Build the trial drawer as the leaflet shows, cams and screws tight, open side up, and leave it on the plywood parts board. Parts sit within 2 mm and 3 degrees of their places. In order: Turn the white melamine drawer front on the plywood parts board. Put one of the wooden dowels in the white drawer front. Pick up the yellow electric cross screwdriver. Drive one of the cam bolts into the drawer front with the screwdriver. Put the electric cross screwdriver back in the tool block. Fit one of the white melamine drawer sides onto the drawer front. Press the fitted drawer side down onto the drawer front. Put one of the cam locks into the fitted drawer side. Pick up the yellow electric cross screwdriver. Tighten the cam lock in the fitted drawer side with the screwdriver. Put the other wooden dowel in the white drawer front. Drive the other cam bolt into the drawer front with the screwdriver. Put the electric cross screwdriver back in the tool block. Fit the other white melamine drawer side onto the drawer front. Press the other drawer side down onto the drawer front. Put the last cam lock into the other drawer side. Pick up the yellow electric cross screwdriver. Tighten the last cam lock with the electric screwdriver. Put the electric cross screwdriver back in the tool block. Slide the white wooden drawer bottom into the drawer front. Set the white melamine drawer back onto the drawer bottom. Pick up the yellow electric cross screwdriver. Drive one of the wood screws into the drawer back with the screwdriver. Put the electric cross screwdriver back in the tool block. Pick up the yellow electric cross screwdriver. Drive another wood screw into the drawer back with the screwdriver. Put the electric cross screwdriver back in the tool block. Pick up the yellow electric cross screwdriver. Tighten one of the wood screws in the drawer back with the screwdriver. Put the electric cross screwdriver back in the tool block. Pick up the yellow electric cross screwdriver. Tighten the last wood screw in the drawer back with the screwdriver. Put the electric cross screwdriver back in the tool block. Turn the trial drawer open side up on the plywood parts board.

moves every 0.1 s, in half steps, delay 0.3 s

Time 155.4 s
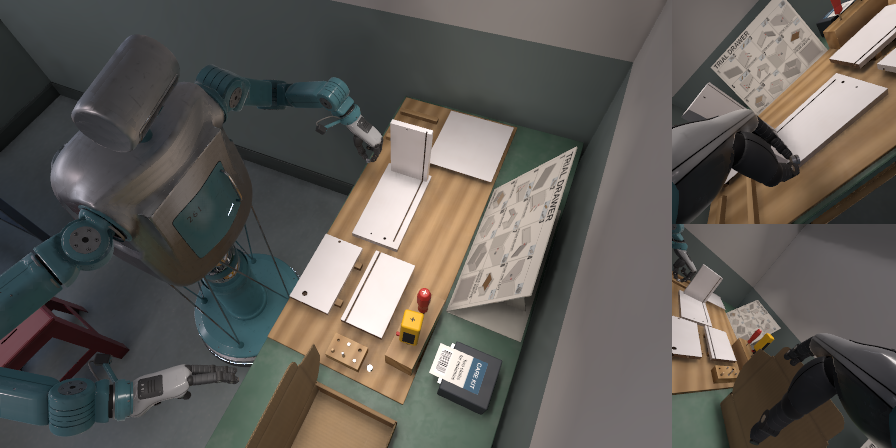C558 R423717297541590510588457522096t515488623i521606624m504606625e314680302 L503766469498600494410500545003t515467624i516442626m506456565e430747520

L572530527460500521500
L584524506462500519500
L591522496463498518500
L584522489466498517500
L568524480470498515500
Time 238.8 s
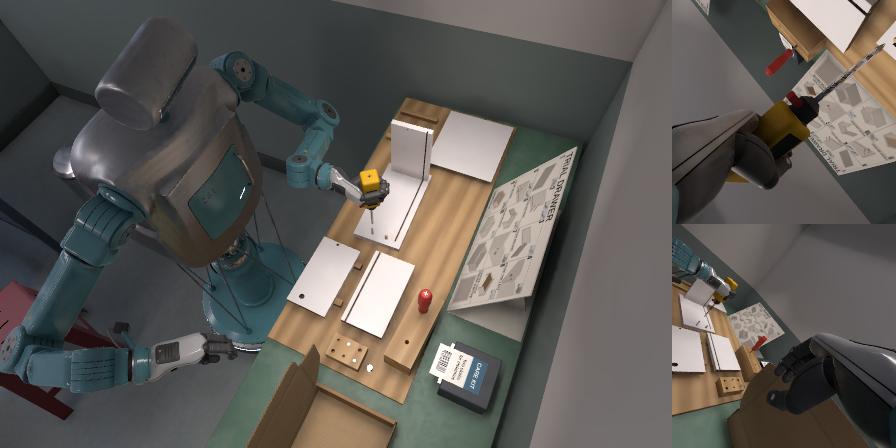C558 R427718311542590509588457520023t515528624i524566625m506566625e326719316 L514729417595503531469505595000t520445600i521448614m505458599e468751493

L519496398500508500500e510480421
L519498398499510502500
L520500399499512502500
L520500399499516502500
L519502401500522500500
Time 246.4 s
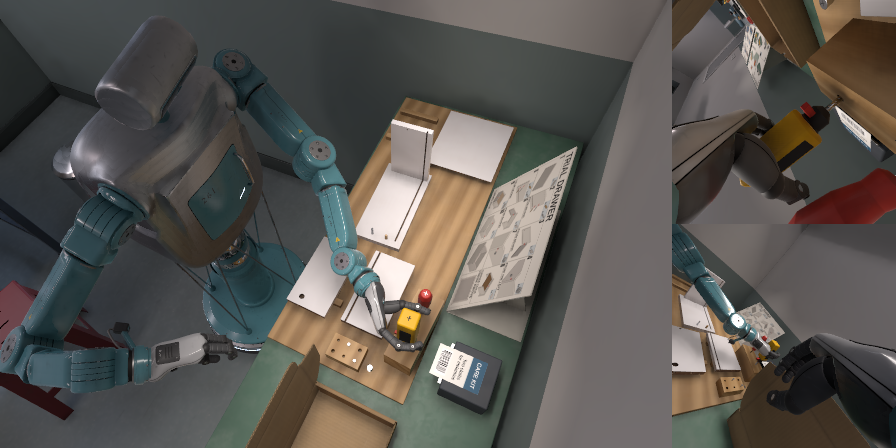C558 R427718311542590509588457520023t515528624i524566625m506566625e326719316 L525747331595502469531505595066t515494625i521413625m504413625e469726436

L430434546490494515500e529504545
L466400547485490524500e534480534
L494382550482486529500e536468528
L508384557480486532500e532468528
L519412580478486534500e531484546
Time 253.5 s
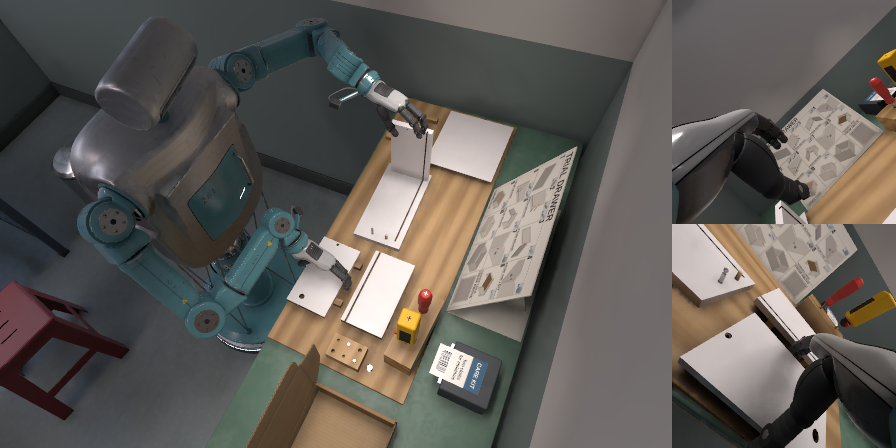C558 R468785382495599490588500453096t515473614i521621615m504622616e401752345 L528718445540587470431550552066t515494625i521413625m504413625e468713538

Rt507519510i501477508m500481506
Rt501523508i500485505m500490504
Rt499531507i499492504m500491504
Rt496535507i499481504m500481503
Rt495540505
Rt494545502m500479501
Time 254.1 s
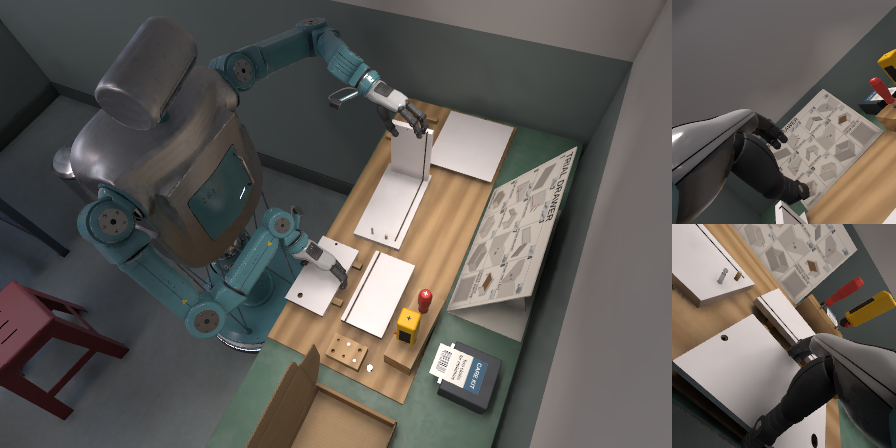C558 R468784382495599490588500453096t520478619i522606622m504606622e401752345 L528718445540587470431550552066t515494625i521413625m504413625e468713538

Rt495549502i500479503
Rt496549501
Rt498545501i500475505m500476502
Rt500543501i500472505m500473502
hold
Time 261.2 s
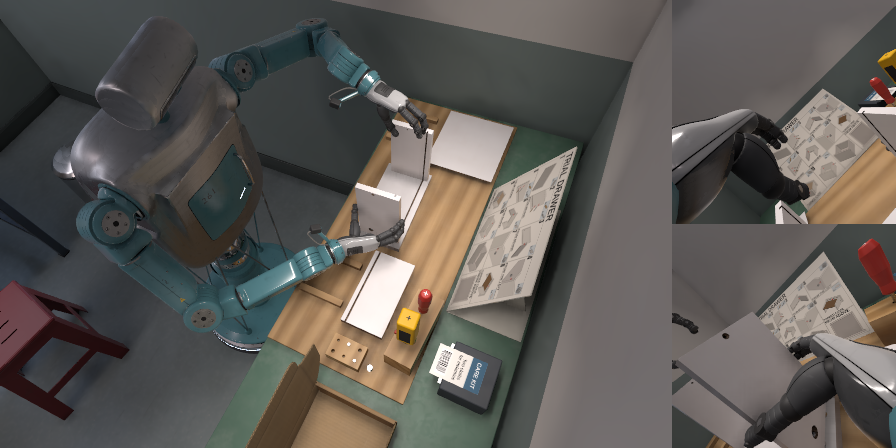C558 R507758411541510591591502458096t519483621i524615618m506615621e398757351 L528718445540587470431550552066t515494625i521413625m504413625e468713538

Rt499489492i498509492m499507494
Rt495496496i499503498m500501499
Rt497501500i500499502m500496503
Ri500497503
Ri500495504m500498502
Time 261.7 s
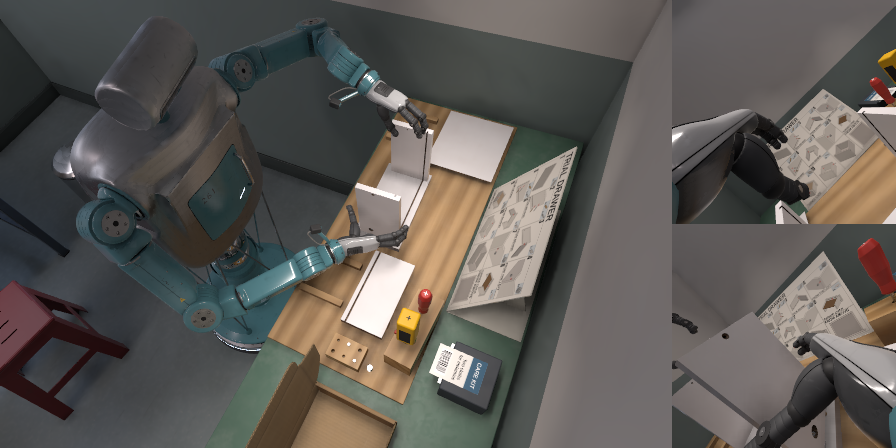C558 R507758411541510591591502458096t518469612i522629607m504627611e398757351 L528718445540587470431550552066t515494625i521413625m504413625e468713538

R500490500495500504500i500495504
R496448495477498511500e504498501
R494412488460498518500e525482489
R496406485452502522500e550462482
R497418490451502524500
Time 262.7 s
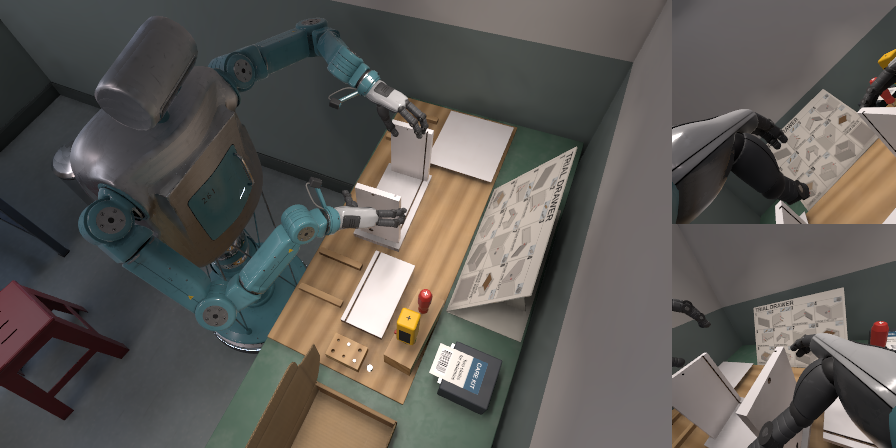C558 R506736408533559574590503457096t515471613i522623613m504623614e411746348 L528718445540587470431550552066t515494625i521413625m504413625e468713538

R514470508449480506500
R515474510449478503500e541416507
R513474512450476501500e538404502
R513474509450476501500e530396502
R513476509453478501500e525398510
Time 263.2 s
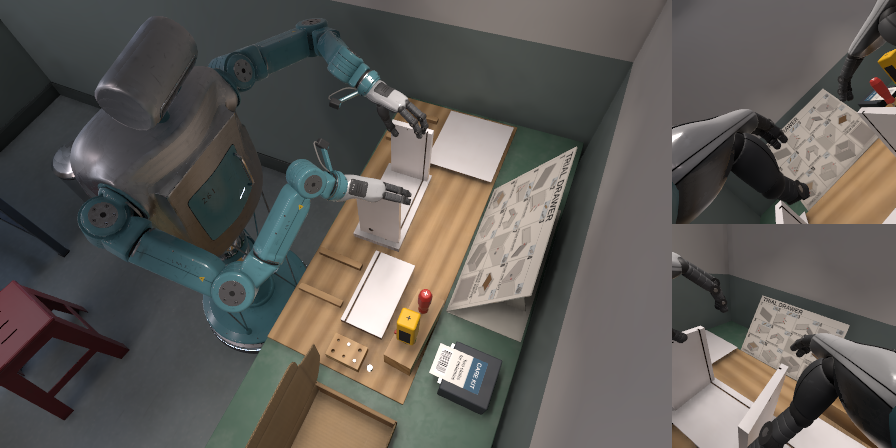C558 R507726408520589541595493469096t515471613i522623613m504623614e429724350 L528718445540587470431550552066t515494625i521413625m504413625e468713538

R511478508459480503500e517412517
R508484506469484502500e512434518
R505490503483492500500
hold
hold
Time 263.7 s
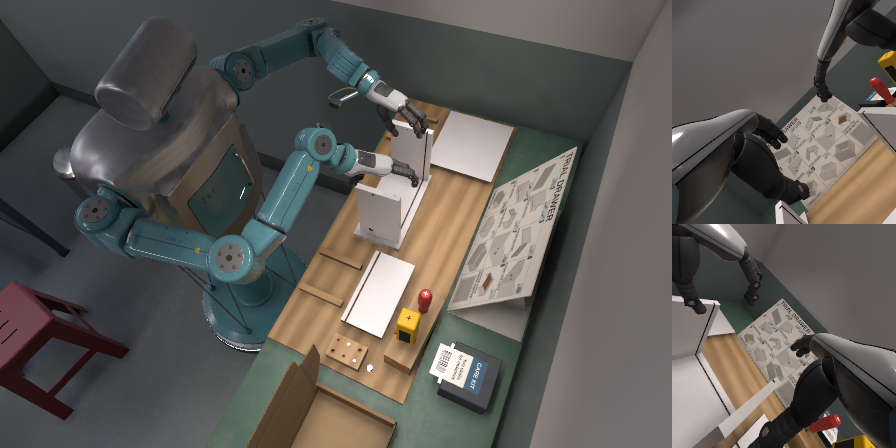C558 R510721409513599504599487494096t515471613i522623613m504623614e436699352 L528718446540587470431550552066t515494625i521413625m504413625e468713538

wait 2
Rt520513506i500504498m500502500
Rt551542504i502511493m500509499
Rt564574490i504511492m500522494
Rt546596468i504513490m500523491
Rt502596456i503510490m500519490
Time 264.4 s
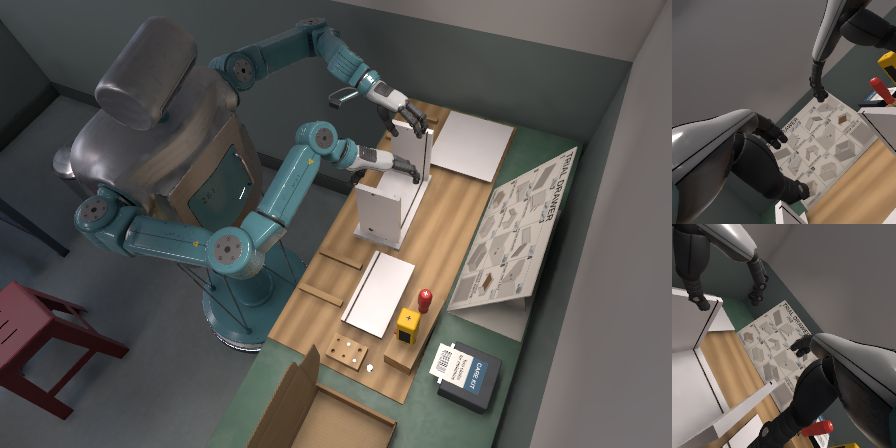C558 R511720409514599499599486496096t519472614i522624612m504624614e437694354 L528718445540587470431550552066t515494625i521413625m504413625e468713538

Rt479566467i502508493
Rt479531485i501503496
Rt488507500i496489511m500490508
Rt491487511i490458528m499450523
Rt483472514i490426529m500406504
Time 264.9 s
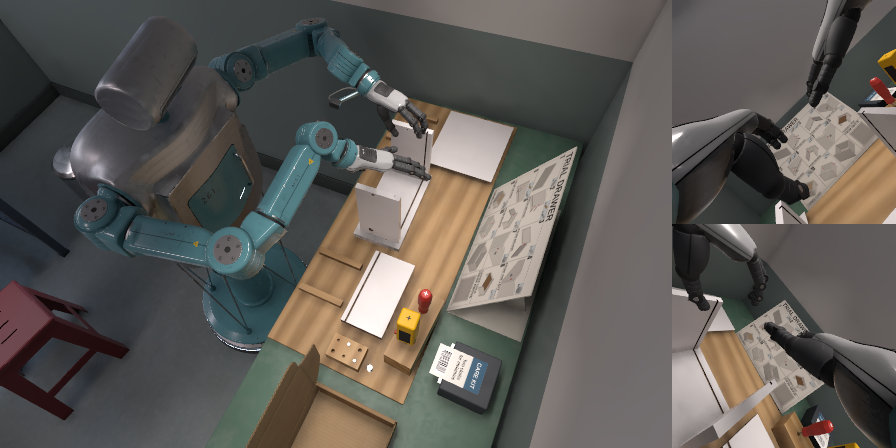C558 R511720409514599499599486496042t574591579i526642599m504652603e437694354 L528718445540587470431550552066t515494625i521413625m504413625e468713538

Rt472459507i495419515m502405465
Rt467457497i499445503m503440454
Rt476470493m502480466
Rt486485493i500496499m501497490
Rt492494496i500497499m500499494
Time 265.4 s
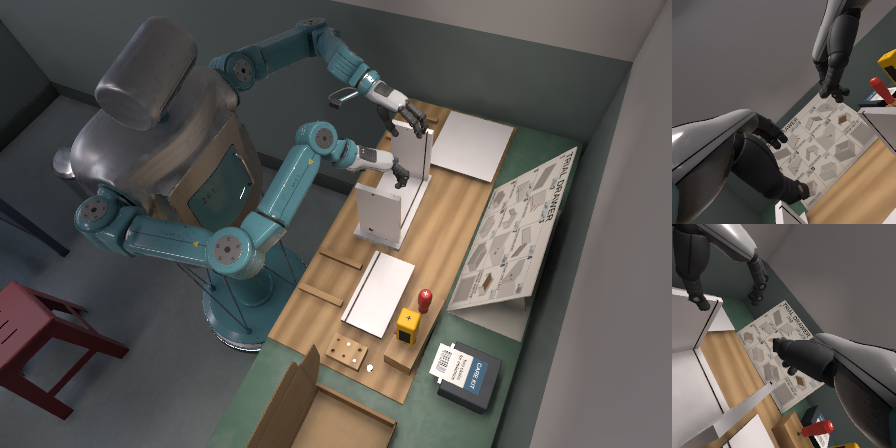C558 R511720409514599499599486496000t547576589i516576629m504563612e437694354 L528718445540587470431550552066t515494625i521413625m504413625e468713538

R500506500t496498497
R499526502t498498498e499500494
R498542503i500499500e497498490
R499540502e497498490
R499530502e497498493
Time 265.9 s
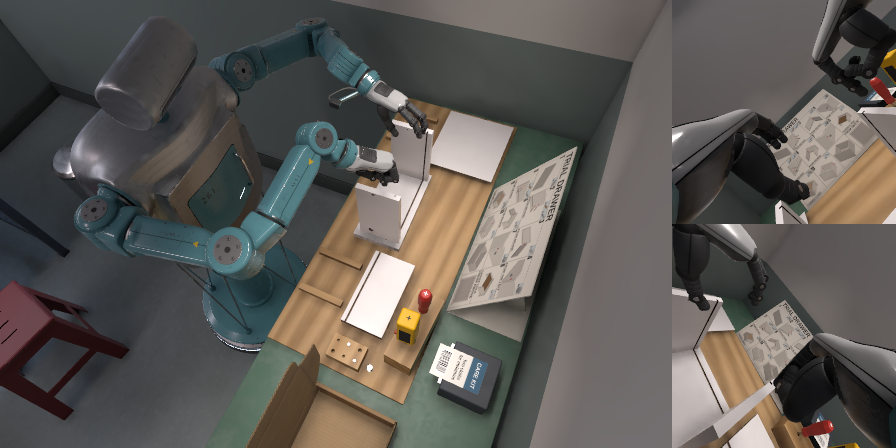C558 R511720409514599499599486496000t522545582i517549625m506544576e437695353 L528718445540587470431550552066t515494625i521413625m504413625e468713538

R500524500e498498496
R500522500e498498496
R498526499e500500497
R498534499e500502497
R501538498e502502501
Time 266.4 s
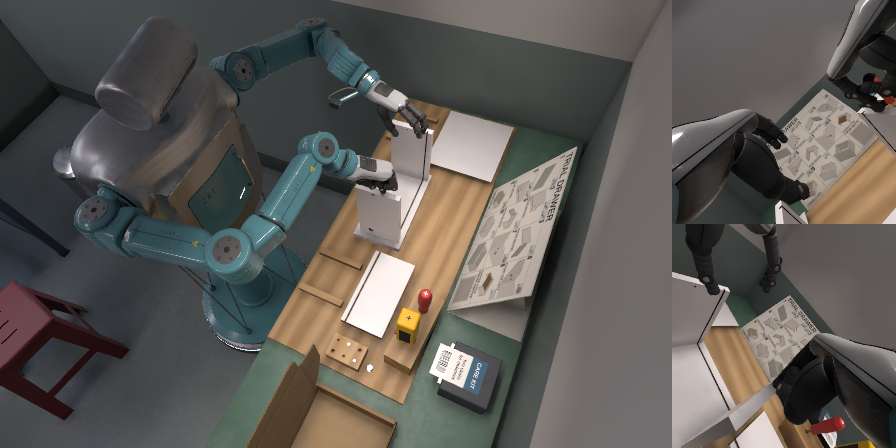C558 R511729410514599500599486496000t521544580i517547624m506544575e436694352 L528718445540587470431550552066t515494625i521413625m504413625e468713538

R498538499i500503501e500504500
R498538499i500503501e500510500
R500538497
Ri499503501
hold
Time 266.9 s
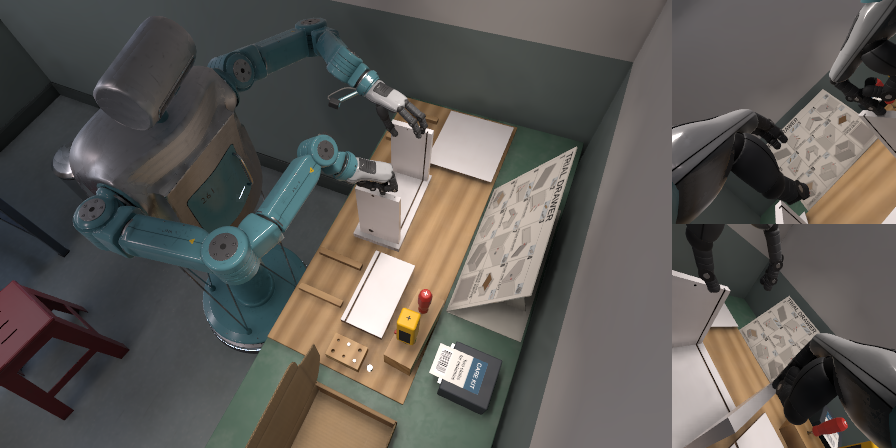C558 R511730410516599500599484496000t521544580i518546624m506544575e436691351 L527718445540587470431550552066t515494625i521413625m504413625e468713538

hold
R498542499i499505501
R498546499
R498546499
Ri499504501
Ri499507502
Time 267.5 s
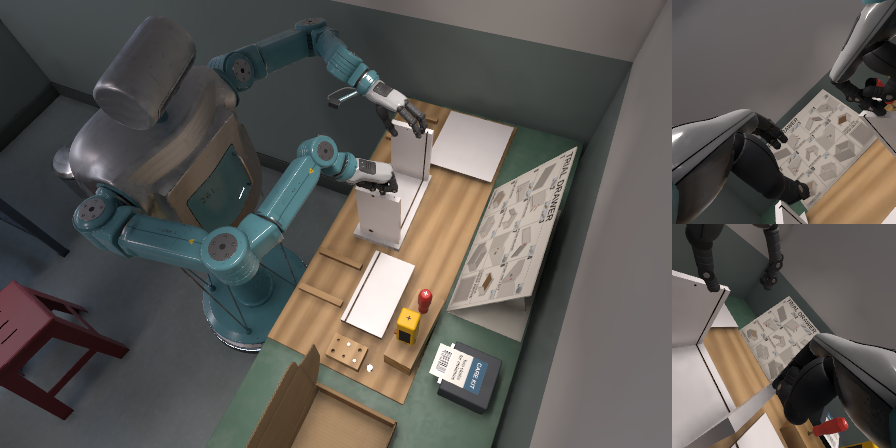C558 R511731410516599500599484496000t521544580i518546624m506544575e436692351 L527718445540587470431550552066t515494625i521413625m504413625e468713538

hold
R498544499
Ri499505502
hold
Ri499506502
Ri499508502
R500546497
R500548497
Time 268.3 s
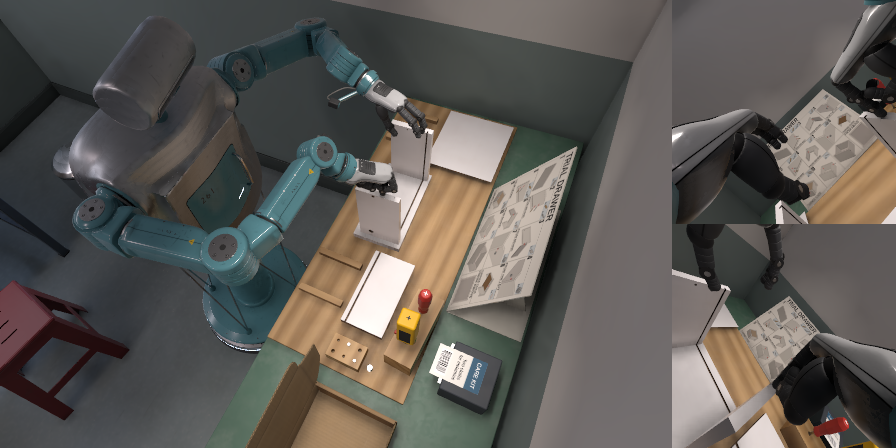C558 R511731410517599501598483496000t521544580i518546624m506544575e436692351 L527718446540587470431550552066t515494625i521413625m504413625e468713538

Ri498511503
R498548499i498513504
R506502499500500500500i498508503
Ri498512504
Ri499502501
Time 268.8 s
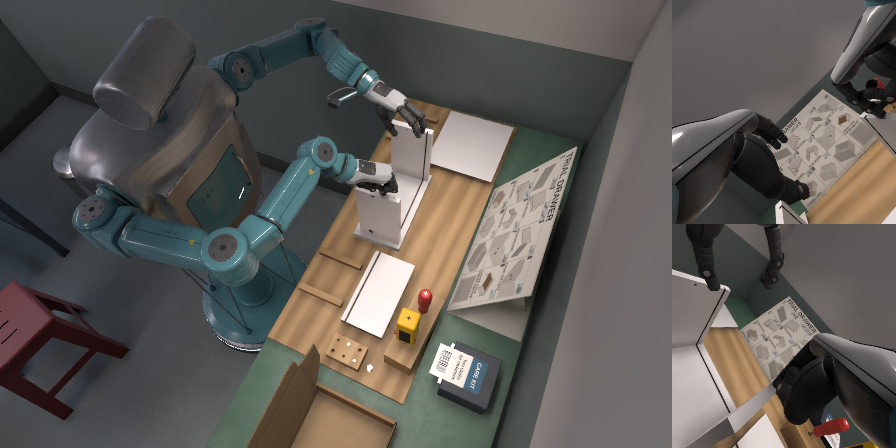C558 R511731410517599501598483496000t521544580i517547624m506544575e436692350 L527718446540587470431550552066t515494625i521413625m504413625e468713538

Ri501494498
Ri501493498
R500494500i501493498
R497466500499500504500i501495499e501466506
R494438501498498506500e497436505
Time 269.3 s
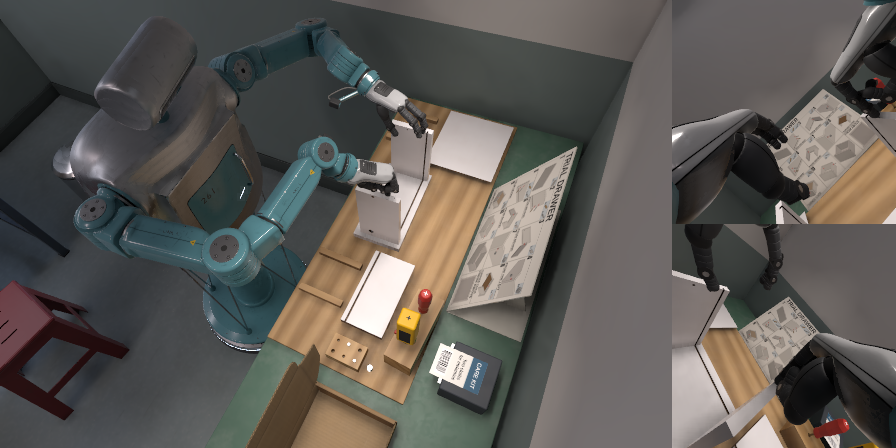C558 R511731410517598501598483496000t521544580i516553626m506544575e436692350 L528718446540587470431550552066t515494625i521413625m504413625e468713538

R496434499i500499500
R497452498498500503500
R498476499
hold
hold
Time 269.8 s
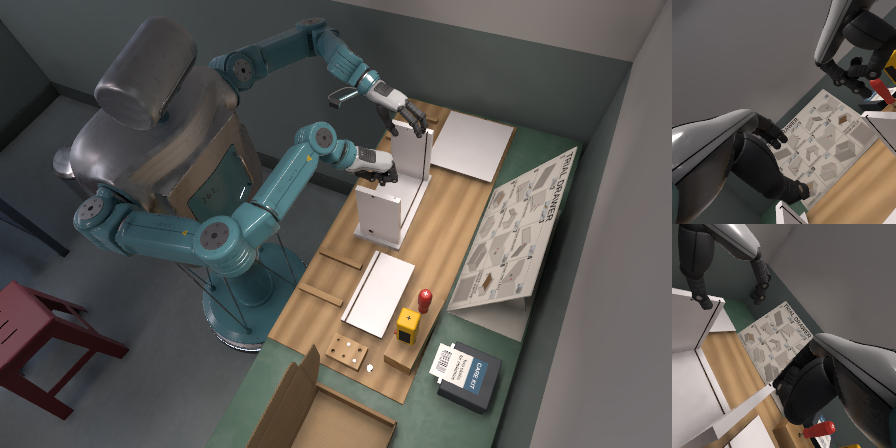C558 R510720410514599500599486497000t521544580i517547624m506544575e436683351 L528718446540587470431550552066t515494625i521413625m504413625e468713538

hold
Rt499501504i499505502
Rt499496522i498521504
Rt496476541i497541503
Rt495452539i499550499
Rt496448523i500542496
Rt498466505
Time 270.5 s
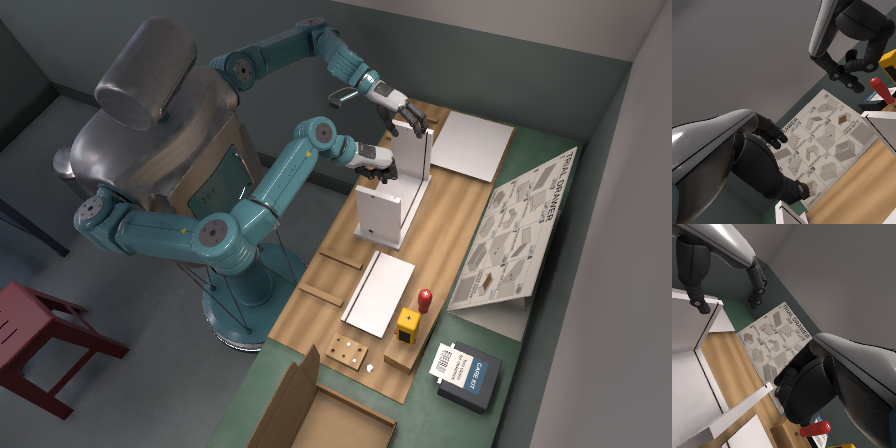C558 R510718410514599499599486497000t520544592i516557627m506544575e436681352 L528718445540587470431550552066t515494625i521413625m504413625e468713538

Rt499483498
hold
hold
B500501500
B501510500
B503525500
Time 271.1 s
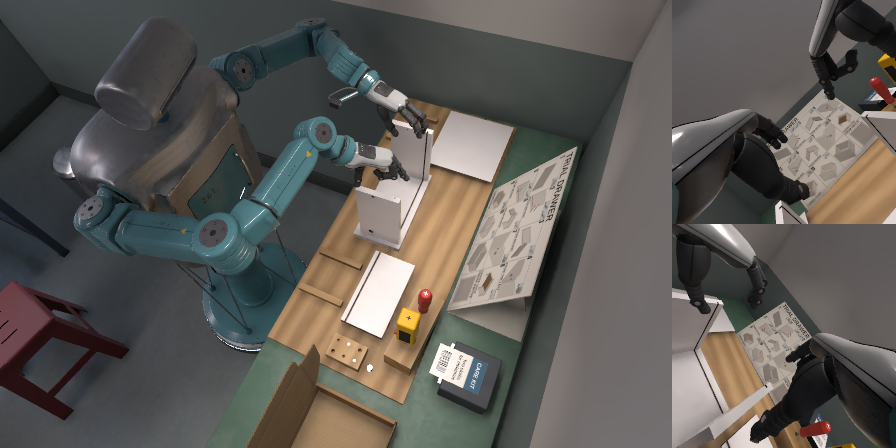C558 R510718410514599499599486497070t515489623i515604624m506544575e436681352 L528718445540587470431550552066t515494625i521413625m504413625e468713538

B505538500
B506541500
B505535500
B503520500
hold
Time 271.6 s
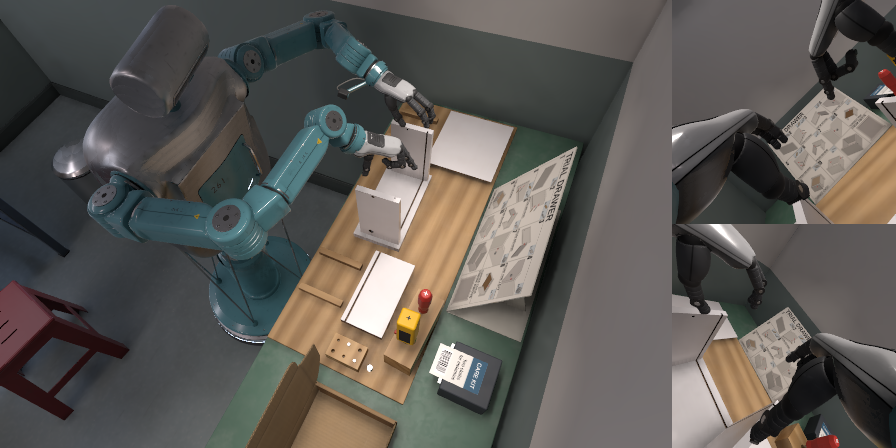C558 R517718420514599499599486497071t515488623i515604624m506544575e441681360 L535718456540587470431550552066t515494625i521413625m504413625e473713545

hold
hold
hold
hold
hold
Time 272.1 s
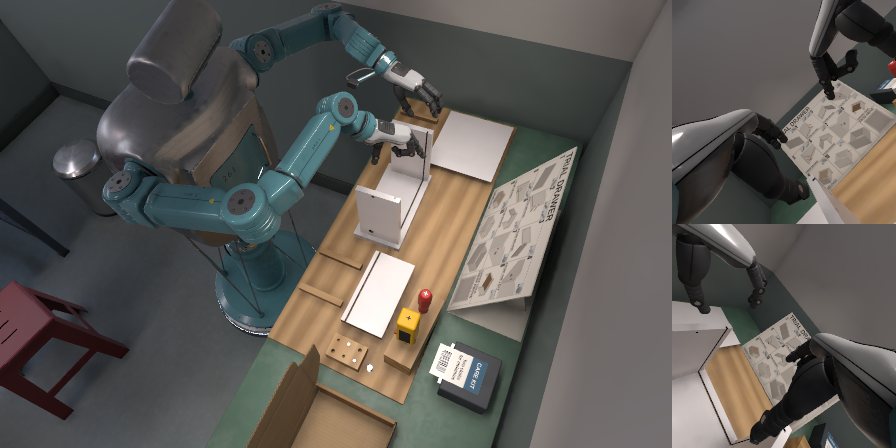C558 R521718425514599499599486497071t515488623i515604624m506544575e447681368 L539718461540587470431550552066t515494625i521413625m504413625e479713554

hold
hold
R499502494500502500500i500498500
R490508463504518498500t500505501i500493501
R478514430511534495500t500511501i500488501
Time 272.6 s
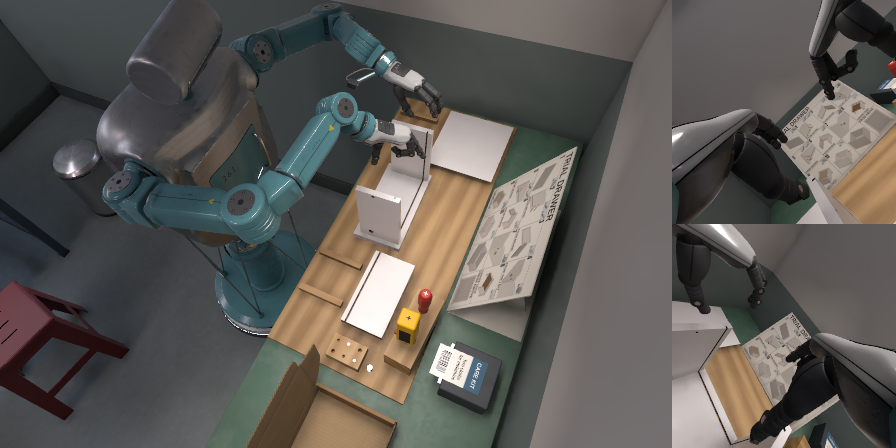C558 R521718425514599499599486497071t515488623i515604624m506544575e447681368 L539718461540587470431550552066t515494625i521413625m504413625e479713553

R471518413512542494500t500512501i500491500
R472520411511542495500t500513500
R474524415511542495500t500512500i500494499e473512449
R476528417509542494500t500512500i500491499e474512454
R477538422507544493500t500512500i500490499e478522462
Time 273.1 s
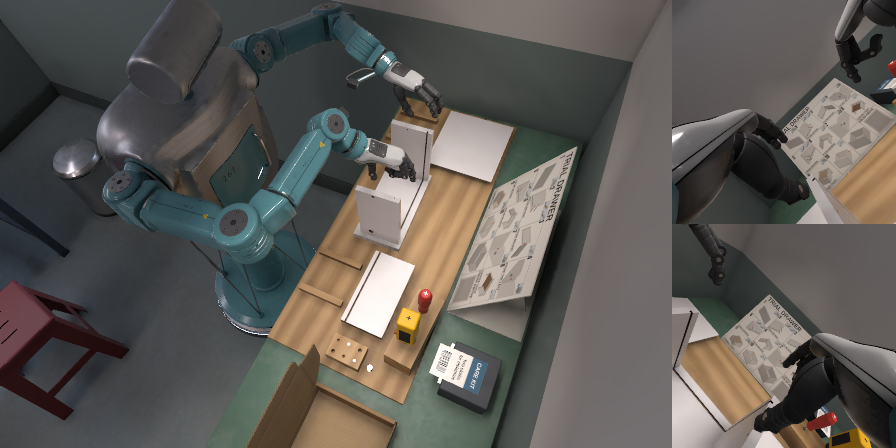C558 R517721411517598502595484472053t515499624i516590626m506544575e443684358 L539718461540587470431550552066t515494625i521413625m504413625e479713553

R480550424506544495500t500511500i500489500e482530470
R482554428505542493500t500510500i500488500
R484558430503542492500t500509500i500488500
R485558428505544493500t500509500i500495500
R483556427506544495500t500502500i500496500
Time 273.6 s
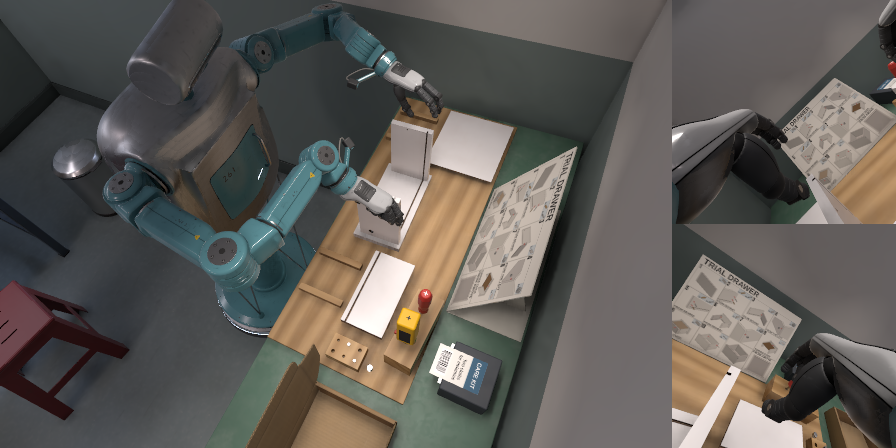C558 R511731390524597502575483436030t515516624i516577625m506544575e437689347 L539718461540587470431550552066t515494625i521413625m504413625e479713553

R485552425507544497500t500503500i499498500e487530488
R486550424507544497500t500504499i500494499m500500499e487526488
R486552424507542497500t501518495i502482495m500500497e485526487
R486554424507542497500t500503499i500497499m500500499
R487550422507544497500t499497501i499504501m500500501
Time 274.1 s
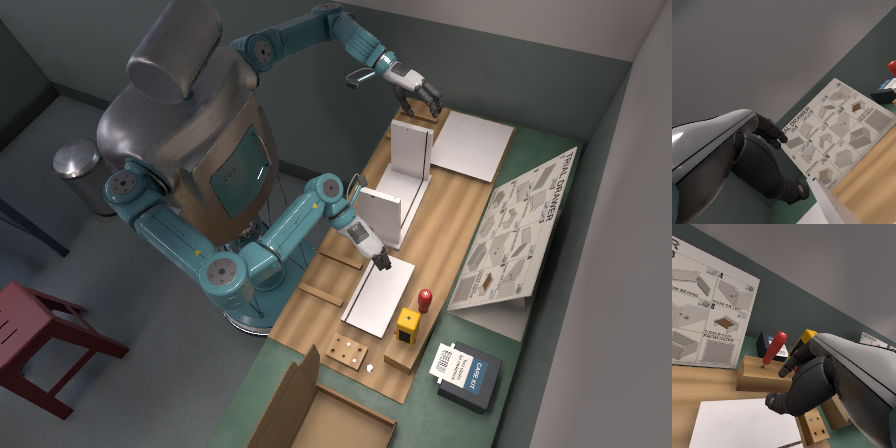C558 R507745370529596496543484411017t515524625i515568625m506543575e432699342 L539718461540587470431550552066t515494625i521413625m504413625e479713553

R486550424507544497500
R483550424508544496500t500495501
R481550423506542495500
R480550424506542495500e486522495
R479550423506542492500e490520497
